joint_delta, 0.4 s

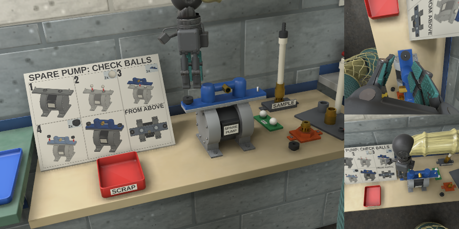R joints 126 0 77 88 127 81 15, 596 281 1039, -1 -1 -100, 91 -41 -1, 46. Torso joints 484. Camera -312 551 1406, 87 -19 -45, -25 -96 -8

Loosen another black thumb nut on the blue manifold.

R496483490475498492526500
